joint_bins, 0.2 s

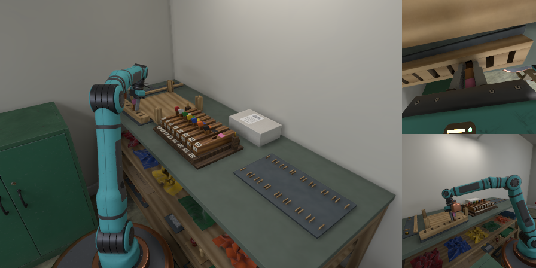R joints -57 16 84 12 89 -131, 419 630 919, -26 -3 -96, 11 -99 0, 21. Base. Camera -12 -847 1610, 45 73 -51, 85 -53 -1

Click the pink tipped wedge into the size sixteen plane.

121 121 136 106 109 136 71 128 128 128
